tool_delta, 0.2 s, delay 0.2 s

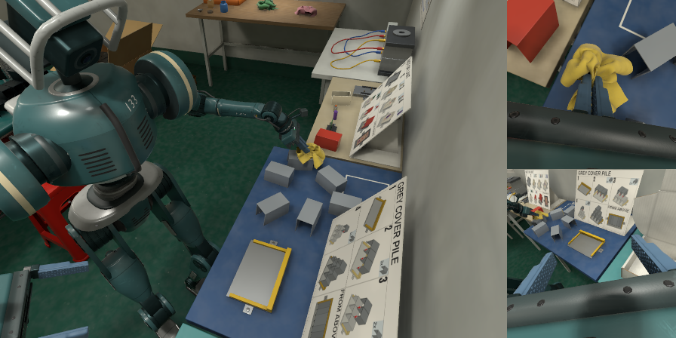R -311 492 207, 87 35 35, 38 -1 -93, 110. L 172 750 872, 63 77 -9, -15 1 -99, 4. Base. Camera 826, -3 70 72, 100 4 0

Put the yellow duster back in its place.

R500500500 L467502477500499500496 B500500500
